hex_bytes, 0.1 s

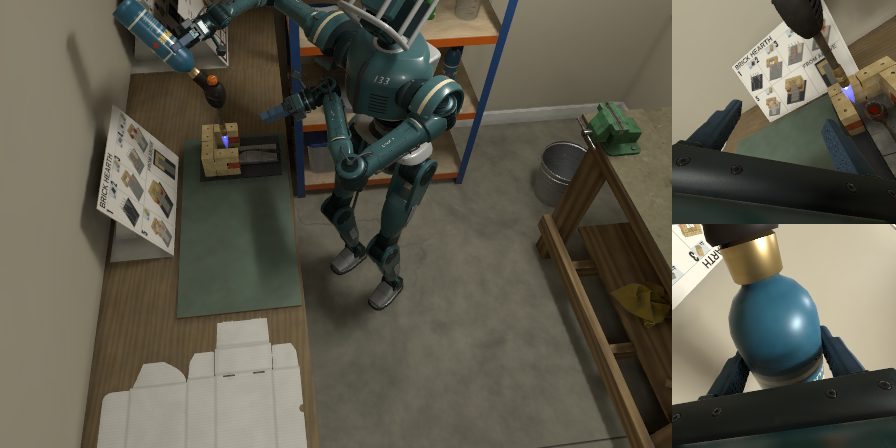R -454 1008 1346, -56 2 -83, 59 -69 -42, 73. L -186 1184 1270, -91 30 -28, 5 75 66, 93. Base. Camera 1478, 2 80 59, 100 -2 0

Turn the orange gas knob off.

84D8EB8927BD7AA82B80D8126D97CD7D07DB76738A800800800
